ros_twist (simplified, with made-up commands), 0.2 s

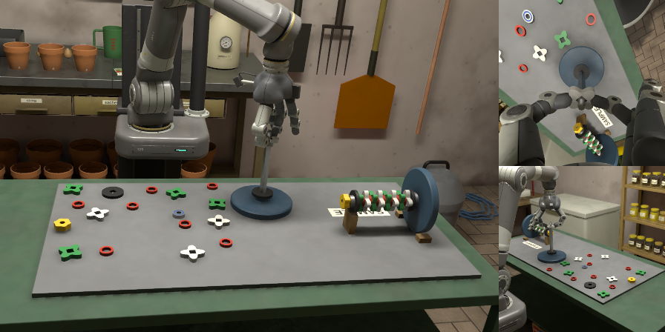R 543 279 194, 1 2 -100, -83 56 0, 30, tips 0 -29 158, 30 111 168, 0 25 160, -30 108 169. Base. Camera 1807 -28 713, -89 19 -41, 16 98 9

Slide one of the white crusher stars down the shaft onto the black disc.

twist: {linear: {x: 0.000, y: 0.001, z: -0.091}, angular: {x: 0.56, y: -0.38, z: 0.00}}
gripper: {position: 0.015}
thumb: {thumb_x: 0.000, thumb_y: 0.000, thumb_z: 0.000}
index: {index_x: 0.000, index_y: 0.000, index_z: 0.000}
middle: {middle_x: 0.000, middle_y: 0.000, middle_z: 0.000}
ring: {ring_x: 0.000, ring_y: 0.006, ring_z: -0.003}
cmd_vel: {linear: {x: 0.000, y: 0.000}, angular: {z: 0.00}}
